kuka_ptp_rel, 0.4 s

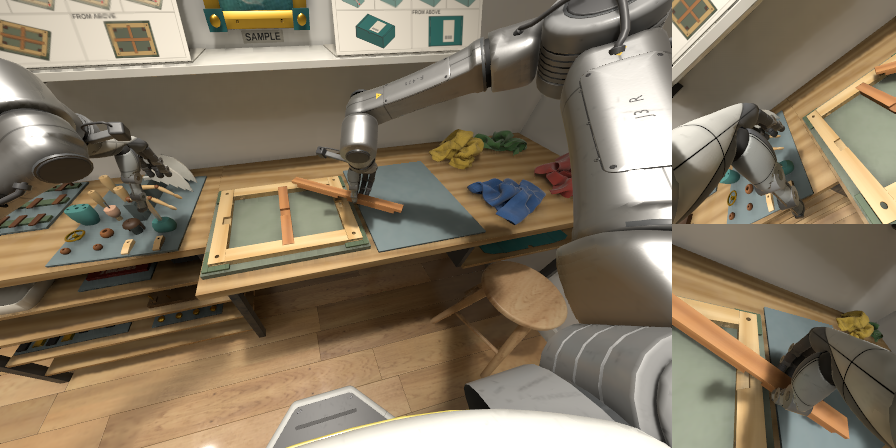R joints 108 55 -112 99 -103 66 -76, 638 -200 73, -6 6 -100, 82 -57 -9, 24, tips 15 30 134, 24 70 135, 7 70 135, -11 69 132. L joints 54 65 -30 127 60 -97 61, 614 278 200, 0 0 -100, -100 0 0, 104, tips 9 10 133, 25 -112 135, 6 -113 135, -11 -113 131. Torso joints 580. Base. Head -13 46. Camera 134 -18 500, 67 -16 -72, -23 -97 0

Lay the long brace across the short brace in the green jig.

R: PTP_REL {A1 -0.75, A2 -8.99, A3 4.40, A4 -5.42, A5 2.64, A6 -5.26, A7 -12.49}
R: GRIP(9.1)
